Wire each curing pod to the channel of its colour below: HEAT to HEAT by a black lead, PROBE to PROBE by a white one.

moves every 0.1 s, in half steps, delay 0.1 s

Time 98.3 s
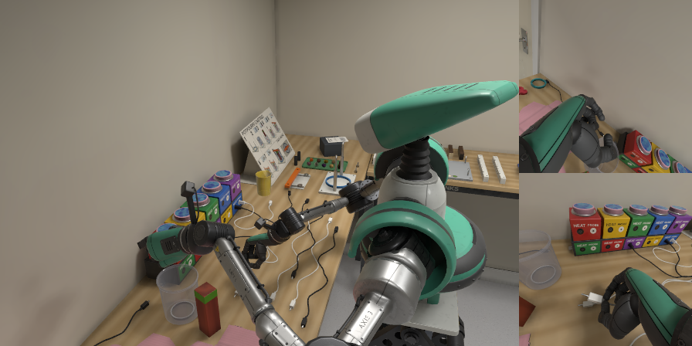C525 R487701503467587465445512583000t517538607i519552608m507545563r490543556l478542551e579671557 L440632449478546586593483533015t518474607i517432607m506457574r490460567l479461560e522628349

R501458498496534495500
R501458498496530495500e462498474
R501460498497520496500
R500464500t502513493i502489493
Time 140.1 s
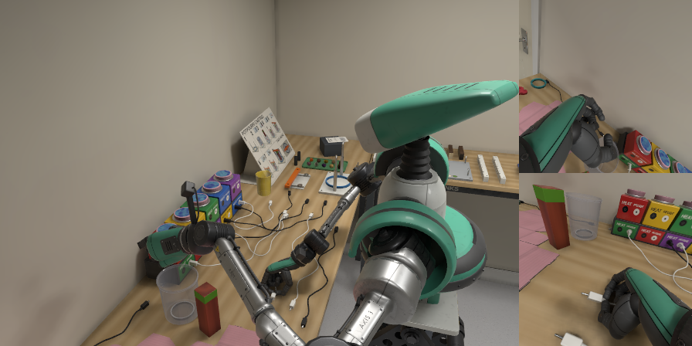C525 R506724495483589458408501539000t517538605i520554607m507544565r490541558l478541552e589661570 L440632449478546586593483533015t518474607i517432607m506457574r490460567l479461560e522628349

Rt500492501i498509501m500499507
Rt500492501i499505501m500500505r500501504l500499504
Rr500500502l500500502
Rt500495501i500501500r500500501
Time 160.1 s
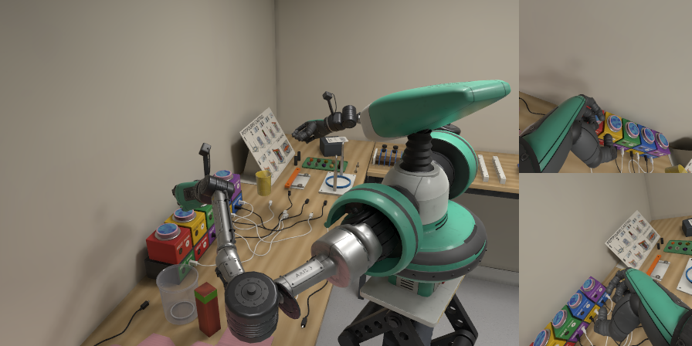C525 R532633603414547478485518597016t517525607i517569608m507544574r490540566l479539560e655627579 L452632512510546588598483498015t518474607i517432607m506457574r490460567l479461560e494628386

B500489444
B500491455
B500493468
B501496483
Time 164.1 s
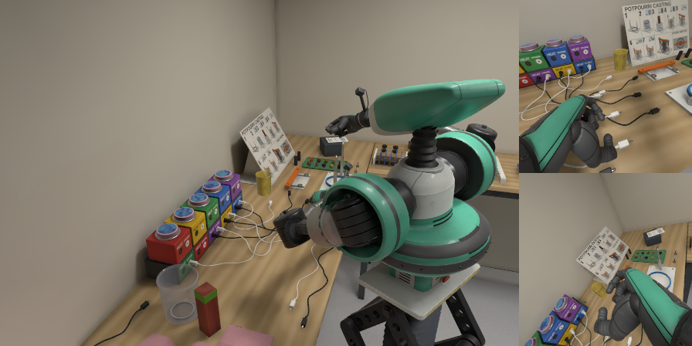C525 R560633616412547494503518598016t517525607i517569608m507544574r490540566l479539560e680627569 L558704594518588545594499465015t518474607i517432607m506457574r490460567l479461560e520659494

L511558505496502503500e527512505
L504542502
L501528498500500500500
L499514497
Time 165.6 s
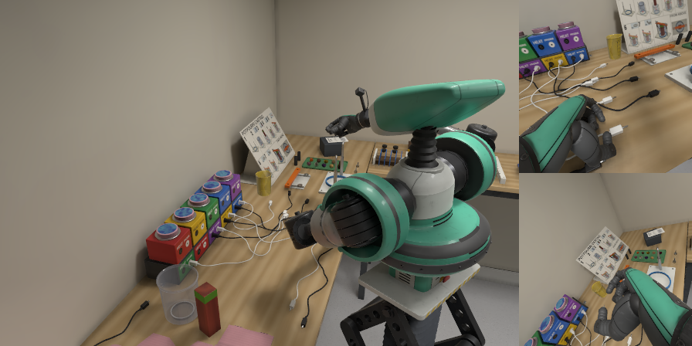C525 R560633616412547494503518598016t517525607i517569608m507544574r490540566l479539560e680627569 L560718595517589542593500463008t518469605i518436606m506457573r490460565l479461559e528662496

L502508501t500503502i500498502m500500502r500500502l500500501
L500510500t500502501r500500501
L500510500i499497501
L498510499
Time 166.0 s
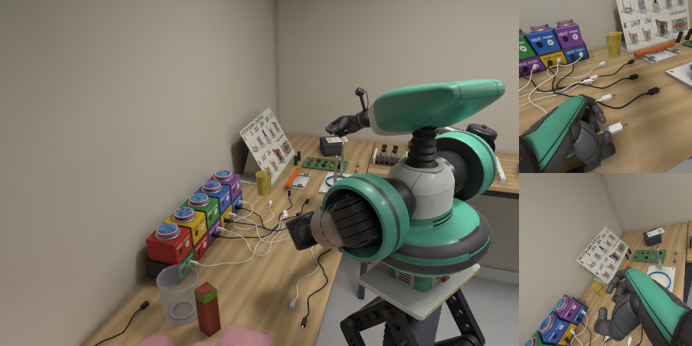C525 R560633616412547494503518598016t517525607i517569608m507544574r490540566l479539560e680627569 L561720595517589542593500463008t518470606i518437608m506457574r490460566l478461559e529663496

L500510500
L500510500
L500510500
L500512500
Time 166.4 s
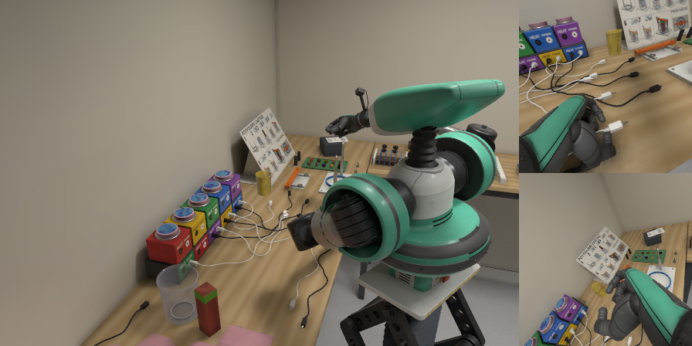C525 R560633616412547494503518598016t517525607i517569608m507544574r490540566l479539560e680627569 L560723595517589542593500463010t518471606i518435608m506457574r490460566l478461559e530663496

L500498500
hold
L499500502i500500501
hold
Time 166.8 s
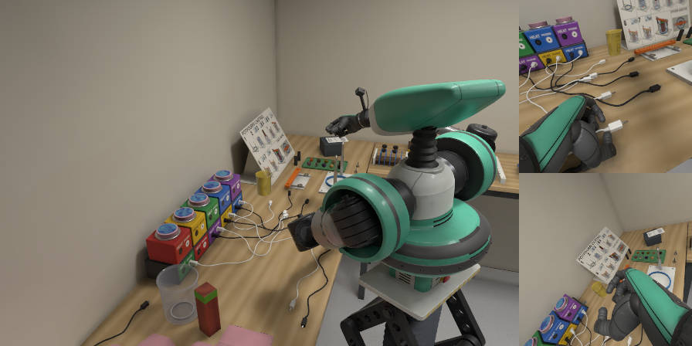C525 R560633616412547494503518598016t517525607i517569608m507544574r490540566l479539560e680627569 L560723595517589542593500463010t518471606i518435607m506457574r490460566l478461559e530664496

hold
hold
L501502498
Lt500497500i500503500
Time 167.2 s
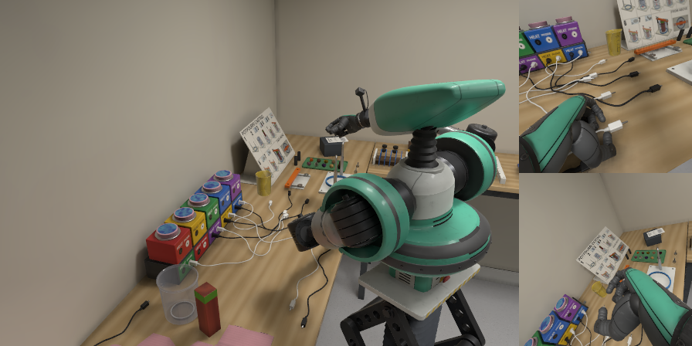C525 R560633616412547494503518598016t517525607i517569608m507544574r490540566l479539560e680627569 L561723595517589542593500463010t518471606i518435608m506457574r490460566l478461559e530664496

Lt500495500i501505500
hold
L500502500i501505500
Li500505500
Lt500499500i500505500
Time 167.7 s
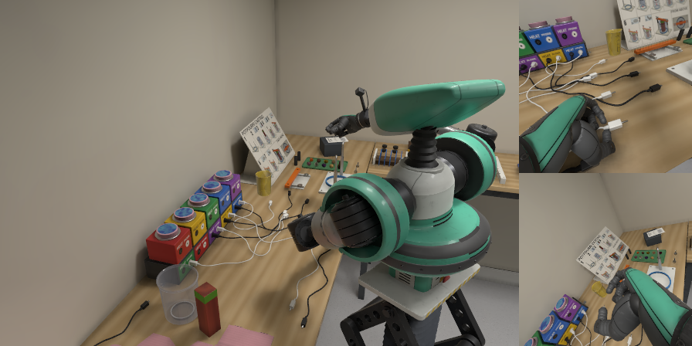C525 R560633616412547494503518598016t517525607i517569608m507544574r490540566l479539560e680627569 L561723595517589542593500463003t518466606i519440608m506457574r490460566l478461559e530664496

Lt499498500i500505500
Li500502500
Lt500497498i501504498m500500499r500500499
Lt501492495i502508494m500500497r500500497l501500498
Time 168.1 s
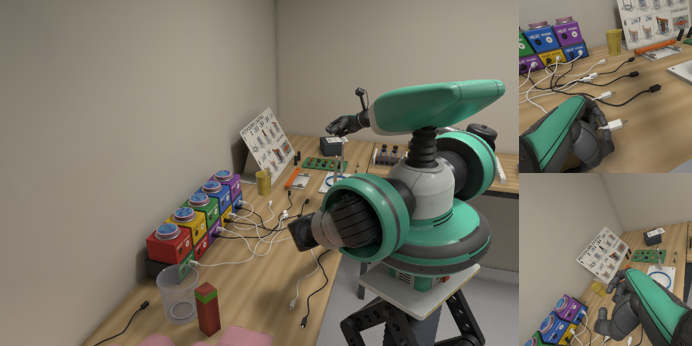C525 R560633616412547494503518598016t517525607i517569608m507544574r490540566l479539560e680627569 L560723595517589542593500463000t518466607i519444608m506457574r490460566l478461559e530664496

Lt501488493i502512492
L500500500t501490495i501509495m500500497r500500497l501500497
Lt501495498i500505498m500500497r500500497
Lt501496499i497503499m500500497r500500497l500500498
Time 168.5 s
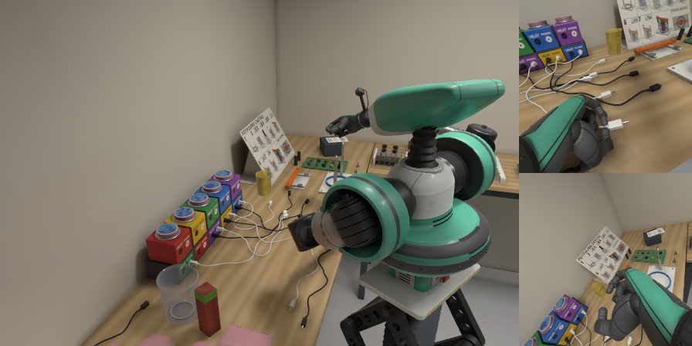C525 R560633616412547494503518598016t517525607i517569608m507544574r490540566l479539560e680627569 L561723595517589542593500463000t517463604i523448606m506457571r490460563l479460557e530664496

Lm500500497r500500497l500500498
Li499505498m500500497r500500497l500500498
Lm500500497l500499498
L500498500t501495498m500500497r500499497l500499498
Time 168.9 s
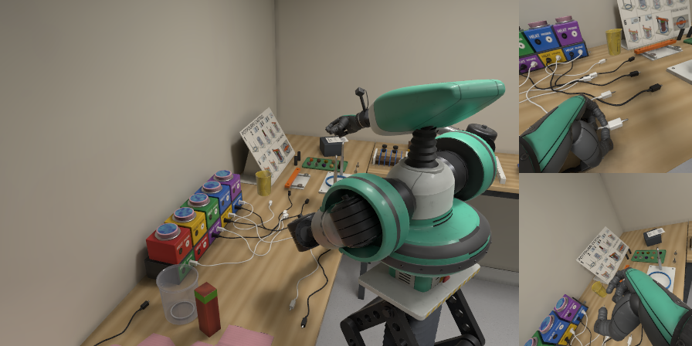C525 R560633616412547494503518598016t517525607i517569608m507544574r490540566l479539560e680627569 L561723595517589542593500463000t517463605i519447607m506457567r491460560l479460554e530664496

L500480500
L498454499500496500500m500499498l500499498
L491428495501484498500m500499498r499499499
L480414487503472495500e478470513
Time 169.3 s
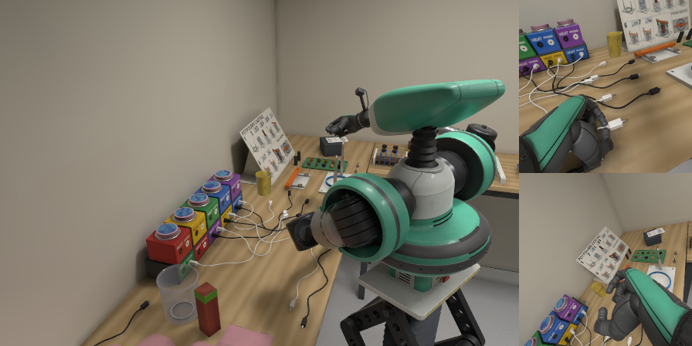C525 R560633616412547494503518598016t517525607i517569608m507544574r490540566l479539560e680627569 L560719595516589542593500464000t517463605i519447607m506456564r491459557l479459552e529663496

L459420475503466495500t501493497i501507496m500499499r499498499e461464510
L438434464501464494500t501492496i502508495e457484492
L419460456502462492500t501490496i502509495
L411480450504462493500t502489495i502510494
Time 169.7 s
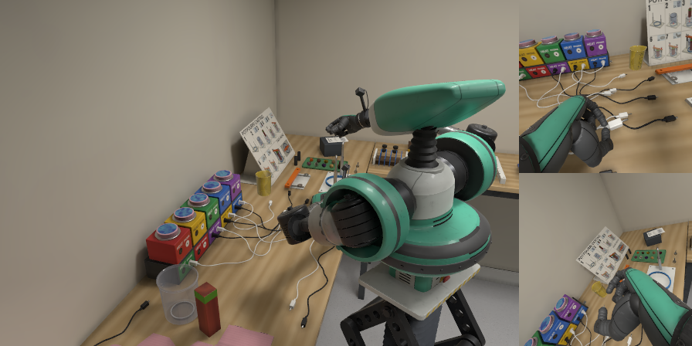C525 R560633616412546494503518598016t517525607i517569608m507544574r490540566l479539560e680627569 L552702590509588547599497486000t517463605i519447607m506455563r490458556l478459551e522658496

L407494448503462495500t502488493i500511493
L407498448501462494500t502487493i502512493e459510461
L407502448501460494500e460506459
L407500448501460494500e463506459
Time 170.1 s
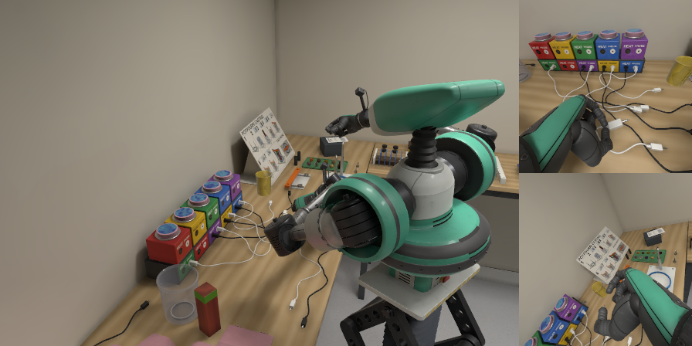C525 R560633616412547494503518598016t517525607i517569608m507544574r490540566l479539560e680627569 L532699579500586550599491514000t517462606i520448607m506455563r490457556l478459551e513661487

L407502448501462494500e465508458
L407502448503462495500t503488494i502511494e467506459
L407500448503462495500t502489494i501509494e469504460
L409500449501462494500t502493497i501506497r500499499l500499499e473502460
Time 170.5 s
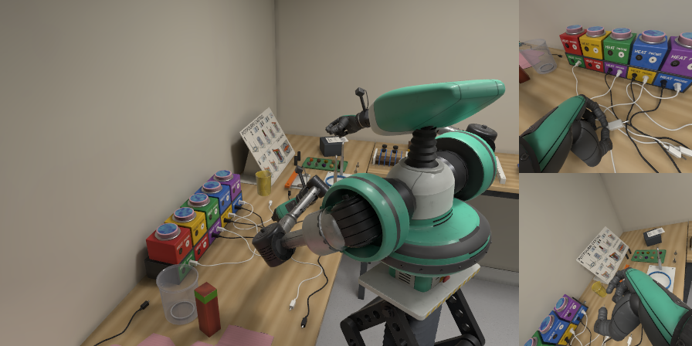C525 R560633616412547494503518598016t517525607i517569608m507544574r490540566l479539560e680627569 L512700568490586551590486541000t516463606i519448608m506455563r490457556l478459551e505662478

L407500448501462494500e474502462
L408500451503462495500e476498463
L408502451503462495500
L407502453503462495500
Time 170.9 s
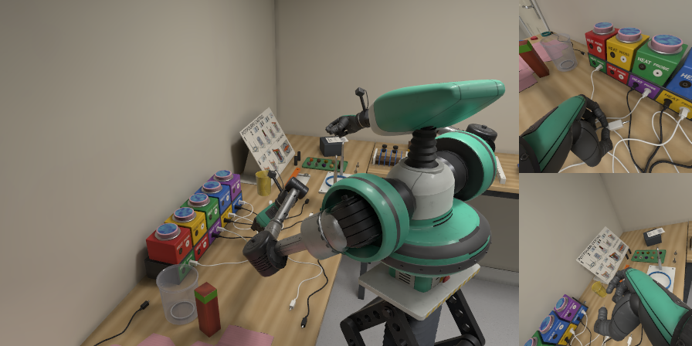C525 R560633616412547494503518598016t517525607i517569608m507544574r490540566l479539560e680627569 L492700556480585548574481564000t516463607i520448608m506455563r490457555l478458550e499663469

L408516455501464494500
L409528463501464494500e490496484
L418544476502464496500e497498501
L428556488502466496500t502492496i501507496r500500501l500501501
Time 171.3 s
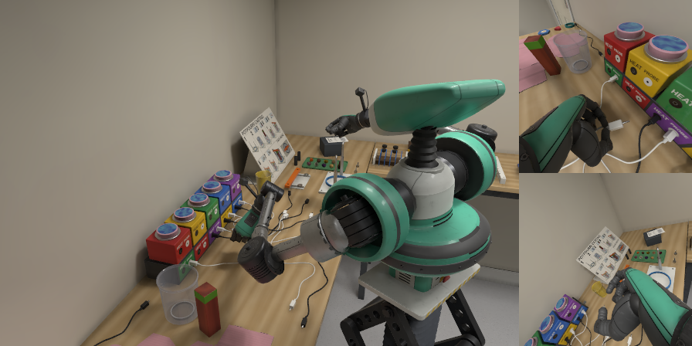C525 R560633616412547494503518598016t517525607i517569608m507544574r490540566l479539560e680627569 L472703547472586543553477582000t516463607i520448608m506455563r490457555l478458550e496663464

L446560500502474496500t502491495i501508495
L465552507502482496500t502489494i501509494
L480540508t502488493i501510493l501500500
L488524505t503487493i501511493
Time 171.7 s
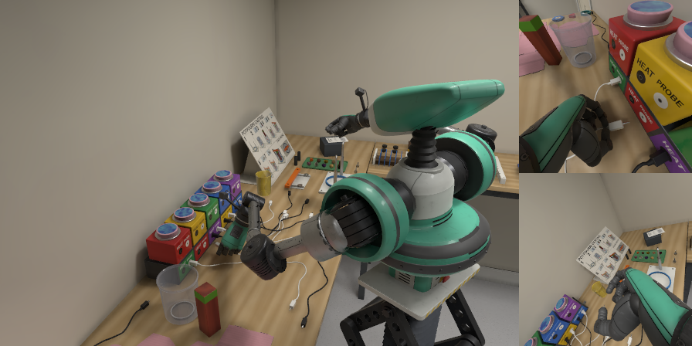C525 R560633616412547494503518598016t517525607i517569608m507544574r490540566l479539560e680627569 L459715545466586537535474590000t516463607i521448608m506455563r490457556l478458551e499663468

L495512502t503488493i501510493
Lt502492496i501507496r500500499
Lt502493497i501506497
L500498500500498500500
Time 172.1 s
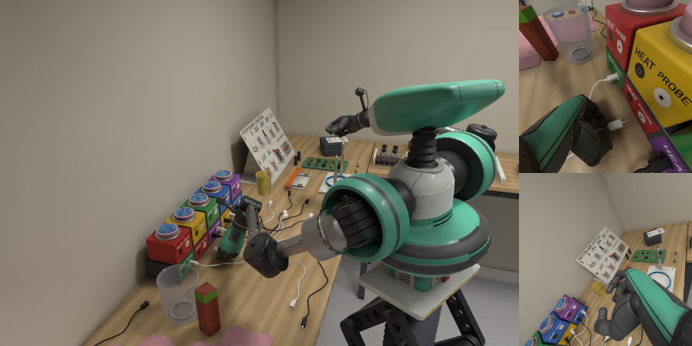C525 R560633616412547494503518598016t517525607i517569608m507544574r490540566l479539560e680627569 L458719546466586537534474590000t516463606i519448608m506455563r490457556l478458551e500664469

hold
hold
hold
L495496506500494496500
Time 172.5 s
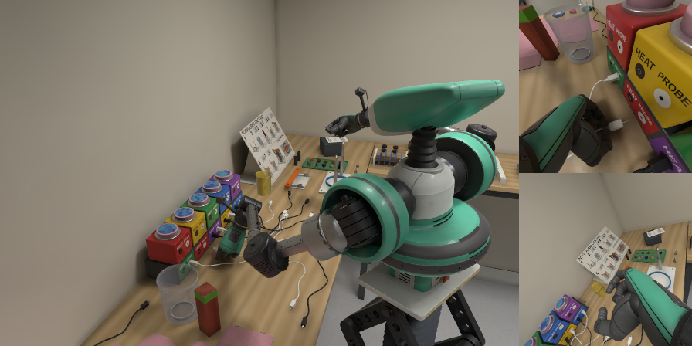C525 R560633616412547494503518598016t517525607i517569608m507544574r490540566l479539560e680627569 L458719546466586537533474591000t516463607i519448608m506455563r490457556l478458551e500664470

L488492514498486490500
L487490516497484487500
L488490514497486487500
L492492507499490493500
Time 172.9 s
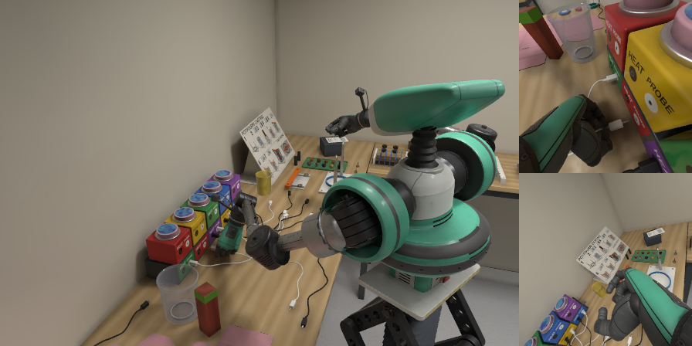C525 R560633616412547494503518598016t517525607i517569608m507544574r490540566l479539560e680627569 L456718548468589534524473593000t516463607i519448608m506455563r490457556l478458551e502661476

hold
L500500500
L500500500
hold
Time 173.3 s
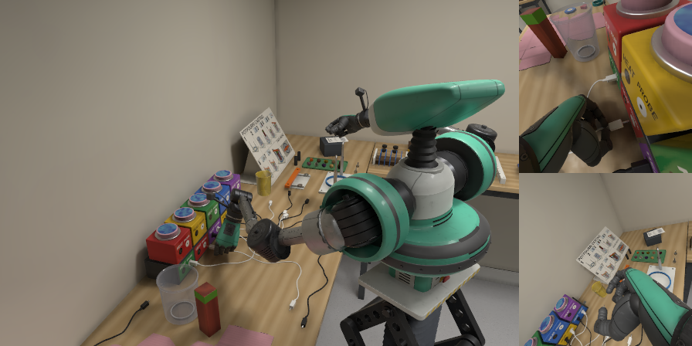C525 R560633616412547494503518598016t517525607i517569608m507544574r490540566l479539560e680627569 L455717549469590532519473594000t516463607i519448608m506455563r490457556l478458551e503659479

hold
L497498501
L492496503
L491496504
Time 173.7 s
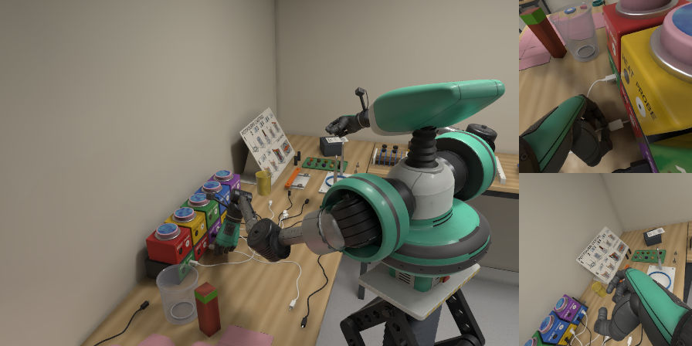C525 R560633616412547494503518598016t517525607i517569608m507544574r490540566l479539560e680627569 L454717549469590532519473594000t516463607i519448608m506455563r490457556l478458551e503659479

L491498504
L489494503
L487492503
L490494502
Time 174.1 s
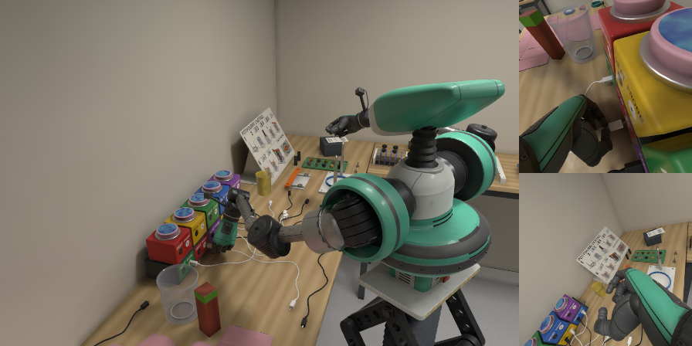C525 R560633616412547494503518598016t517525607i517569608m507544574r490540566l479539560e680627569 L452716550469590532519473594000t516463607i519448608m506455563r490457556l478458551e503657481

L493498501t503491495i502508495
Lt503489494i502509494
Lt503488493i502510493
Lt503487493i502511493
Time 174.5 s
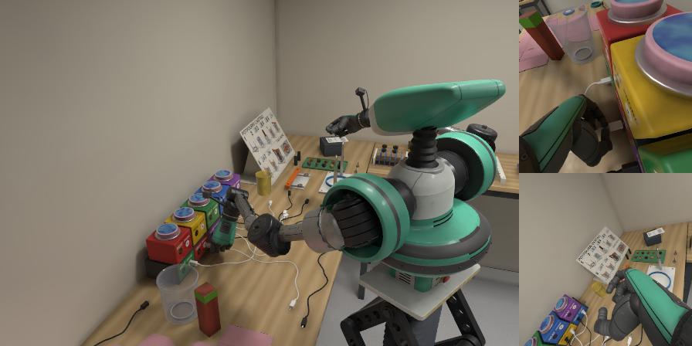C525 R560633616412547494503518598016t517525607i517569608m507544574r490540566l479539560e680627569 L452715550469590532519473594000t516463607i519448608m506455563r490457556l478458551e503656482

Lt504486492i503513492
Lt503485491i502513491
hold
Lt504485491
L496498503
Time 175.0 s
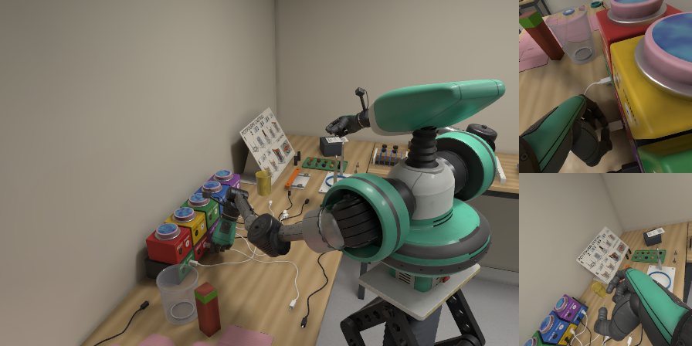C525 R560633616412547494503518598016t517525607i517569608m507544574r490540566l479539560e680627569 L451715550469590532519473594000t515463607i519448608m506455563r490457556l478458551e503656482

L494498504
L490498506
L485496508
L482496509
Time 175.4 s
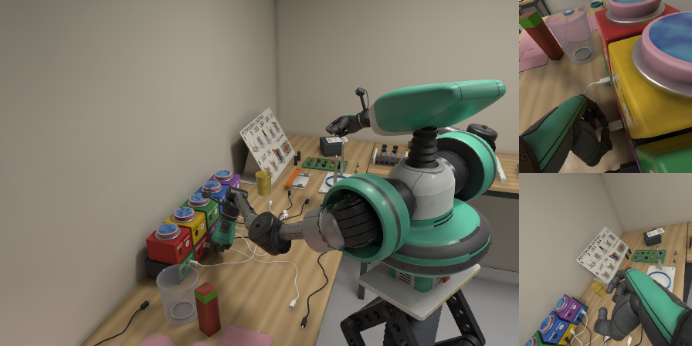C525 R560633616412546494503518598016t517525607i517569608m507544574r490540566l479539560e680627569 L451715550470590532519473594000t516463607i519448608m506455563r490457556l478458551e503656483

L482498509
L482496509
L480496508
hold
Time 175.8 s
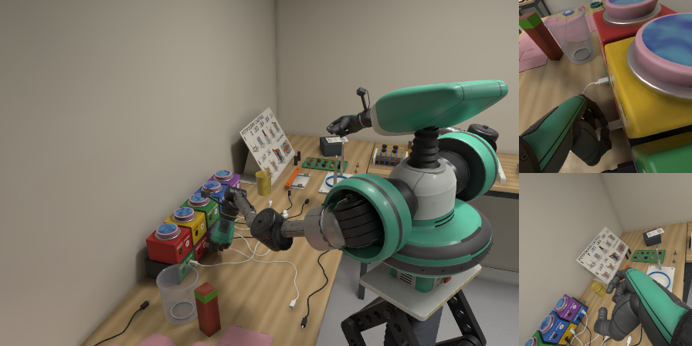C525 R561632616412546494503518598016t517525607i517569608m507544574r490540566l479539560e680627569 L450715551470590532519473594000t515461606i519447608m506455563r490457556l478458551e504654485

hold
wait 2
L496498500
L508500493t504487492
Lt504492494i502509494m500501503r500501502l500501501
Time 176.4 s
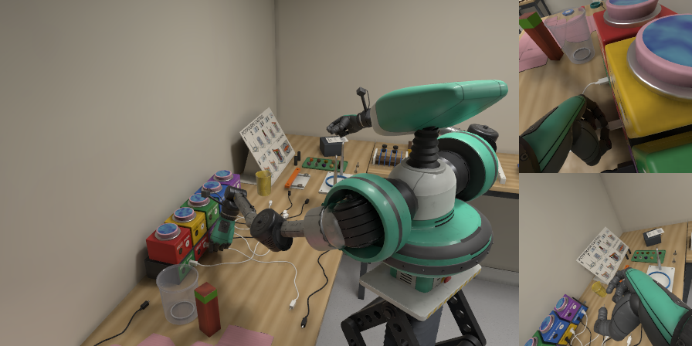C525 R560633616412546494503518598016t517525607i517569608m507544574r490540566l479539560e680627569 L450715551469590532519473594000t515461607i519447608m506455563r490457556l478458551e504655484

L505498496t502496497i500503497m500502507r500502506l501502505
L507486495t502506501i499492500m500501507r500501506
L514474489500502500500t501509500i498486500r500502508l501501507
L526458484499510502500t501510500i498486500m500500502r500501505e474508458
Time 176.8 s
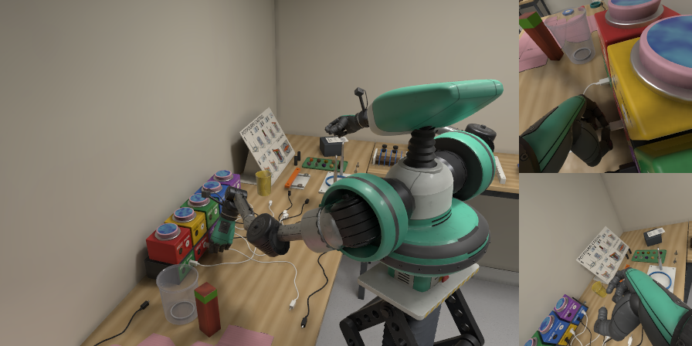C525 R559633616412547494503518598016t517525607i517569608m507544574r490540566l479539560e680627569 L451715550469590532519473594000t517463607i519446607m506457568r490459561l479460555e502656482

L539448482498520504500t500505500i499493500m500500502r500501503
L558446487500528504500t500501500i500499500m500500504r500500501l500500501
L578454497499534506500t500503500i500498500
L590468508498538508500i500498500
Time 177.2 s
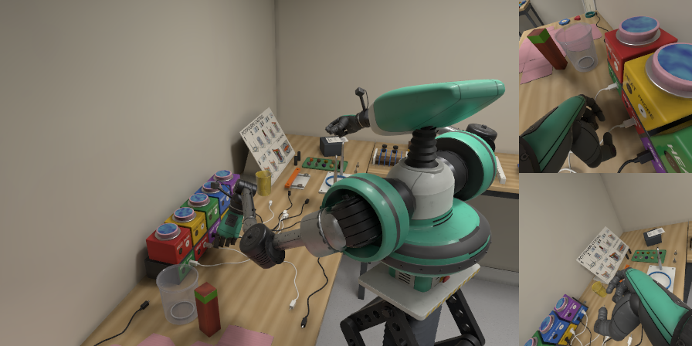C525 R560633616412547494503518598016t517525607i517569608m507544574r490540566l479539560e680627569 L460704547472589536532474591012t518472607i517433608m506457572r490460565l479461559e498659471

L594482519499538506500
L594492523499538506500t499501500e506508501
L594496528499538506500e507504508
L592498527499538506500
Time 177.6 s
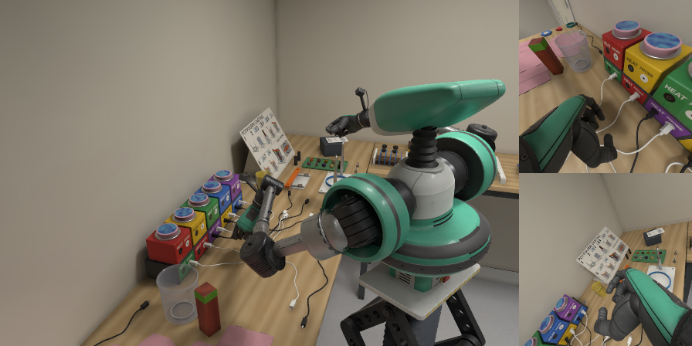C525 R560633616412547494503518598016t517525607i517569608m507544574r490540566l479539560e680627569 L480700551478588542558477578016t518475607i517432608m506456574r490460566l479461559e498662468

L592500527499538506500
L594500528499536506500
L594500528499536506500
L594498528499538506500e516498526
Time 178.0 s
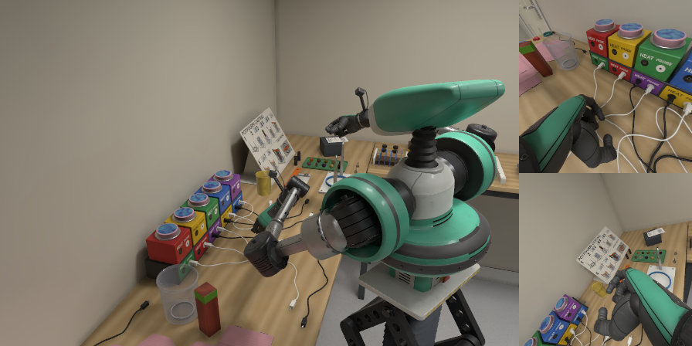C525 R560633616412547494503518598016t517525607i517569608m507544574r490540566l479539560e680627569 L500700557485587546578481560016t517475607i517432608m506456574r490460566l479461559e501664471

L592498527498538508500
L592500527498538508500
L594500528499538506500
L591498528500536504500e524496532
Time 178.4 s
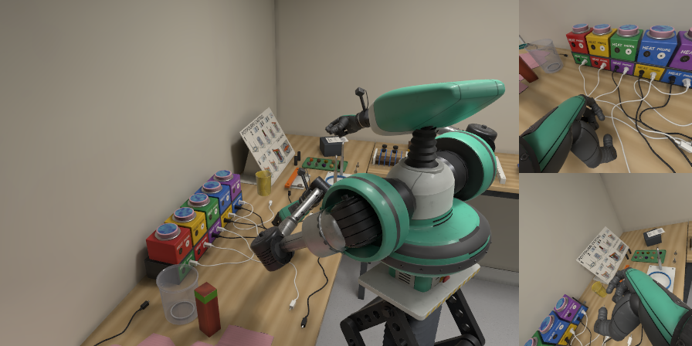C525 R560633616412547494503518598016t517525607i517569608m507544574r490540566l479539560e680627569 L520700564494588548593487536016t517475607i517432608m506456574r490460566l479461559e505664477

L591498528499536506500e524492532
L591500528499538506500e528494532
L592500527499538506500e531494532
L591508528499538506500e532496530
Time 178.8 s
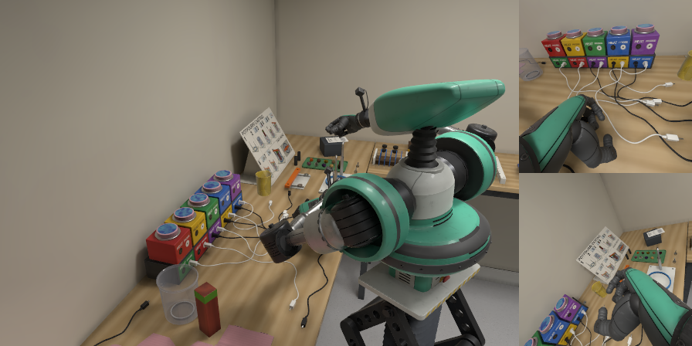C525 R560633616412547494503518598016t517525607i517569608m507544574r490540566l479539560e680627569 L540700570503588547599492509016t517475607i517432608m506456574r490460566l479461559e511663484

L587520527501538507500e533498528
L574542522499536506500e528504516
L558560518499534506500e521508506
L536566509500528504500e513512497
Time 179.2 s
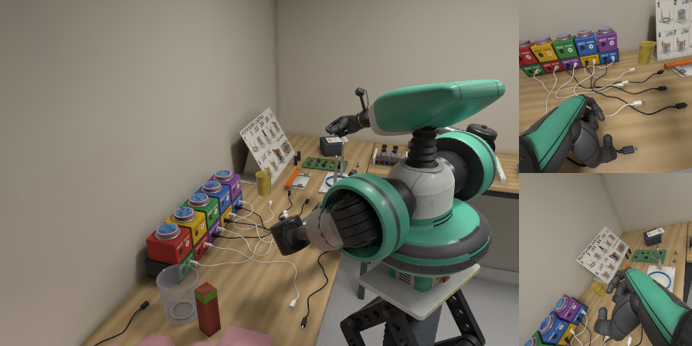C525 R560633616412547494503518598016t517525607i517569608m507544574r490540566l479539560e680627569 L559705576511589545598498481016t517475607i517432608m506456574r490460566l479461559e518663490

L514562503501520503500e503514490
L503548499e500510491
L498530499
L498514499
